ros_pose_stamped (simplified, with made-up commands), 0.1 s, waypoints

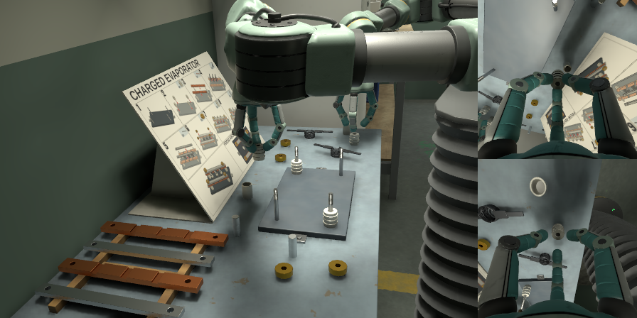R 449 -160 910, 0 -1 -100, -97 26 0, 35, tips 0 -26 146, 22 13 146, -22 13 147. L 513 215 977, 0 0 -100, 26 97 0, 17, tips 0 17 145, 14 -8 145, -14 -8 145. Base. Camera 77 886 1289, 54 -74 -39, -82 -56 -8
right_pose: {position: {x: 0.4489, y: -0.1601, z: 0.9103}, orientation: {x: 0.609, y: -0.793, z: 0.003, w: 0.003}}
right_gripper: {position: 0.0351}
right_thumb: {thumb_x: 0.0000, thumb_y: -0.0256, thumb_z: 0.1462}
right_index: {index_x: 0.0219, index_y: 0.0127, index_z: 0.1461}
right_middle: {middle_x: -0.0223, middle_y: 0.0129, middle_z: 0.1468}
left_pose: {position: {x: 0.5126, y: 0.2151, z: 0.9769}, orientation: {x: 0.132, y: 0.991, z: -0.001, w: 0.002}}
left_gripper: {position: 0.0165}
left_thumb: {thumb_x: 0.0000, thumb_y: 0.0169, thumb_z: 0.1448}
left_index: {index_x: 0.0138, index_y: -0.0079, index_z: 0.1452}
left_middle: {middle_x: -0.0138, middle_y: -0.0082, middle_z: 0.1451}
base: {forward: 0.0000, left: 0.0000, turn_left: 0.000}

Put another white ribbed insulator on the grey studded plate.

right_pose: {position: {x: 0.4490, y: -0.1605, z: 0.9102}, orientation: {x: 0.610, y: -0.793, z: 0.002, w: 0.002}}
right_gripper: {position: 0.0357}
right_thumb: {thumb_x: 0.0000, thumb_y: -0.0250, thumb_z: 0.1461}
right_index: {index_x: 0.0224, index_y: 0.0130, index_z: 0.1461}
right_middle: {middle_x: -0.0221, middle_y: 0.0127, middle_z: 0.1469}
left_pose: {position: {x: 0.4862, y: 0.2440, z: 0.9755}, orientation: {x: 0.136, y: 0.991, z: 0.001, w: 0.001}}
left_gripper: {position: 0.0022}
left_thumb: {thumb_x: 0.0000, thumb_y: -0.0049, thumb_z: 0.1325}
left_index: {index_x: -0.0150, index_y: 0.0084, index_z: 0.1232}
left_middle: {middle_x: 0.0144, middle_y: 0.0094, middle_z: 0.1231}
